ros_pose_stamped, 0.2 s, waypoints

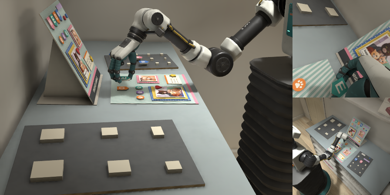R 631 -168 65, 0 0 -100, 91 41 0, 35, tips 16 22 124, 24 71 125, 6 72 125, -10 42 56, -22 42 51. Base. Camera 876 1026 506, -25 -89 -39, -97 25 4
pose: {position: {x: 0.6308, y: -0.1679, z: 0.0650}, orientation: {x: -0.544, y: -0.839, z: 0.000, w: 0.001}}
gripper: {position: 0.0347}
thumb: {thumb_x: 0.0155, thumb_y: 0.0219, thumb_z: 0.1242}
index: {index_x: 0.0236, index_y: 0.0707, index_z: 0.1255}
middle: {middle_x: 0.0064, middle_y: 0.0725, middle_z: 0.1254}
ring: {ring_x: -0.0101, ring_y: 0.0423, ring_z: 0.0561}
little: {little_x: -0.0219, little_y: 0.0417, little_z: 0.0512}
base: {forward: 0.0000, left: 0.0000, turn_left: 0.000}

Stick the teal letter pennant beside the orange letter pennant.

pose: {position: {x: 0.6338, y: -0.1596, z: 0.0646}, orientation: {x: -0.547, y: -0.837, z: -0.001, w: 0.002}}
gripper: {position: 0.0198}
thumb: {thumb_x: 0.0153, thumb_y: 0.0308, thumb_z: 0.1232}
index: {index_x: 0.0230, index_y: 0.0667, index_z: 0.1252}
middle: {middle_x: 0.0065, middle_y: 0.0671, middle_z: 0.1235}
ring: {ring_x: -0.0102, ring_y: 0.0426, ring_z: 0.0558}
little: {little_x: -0.0212, little_y: 0.0409, little_z: 0.0520}
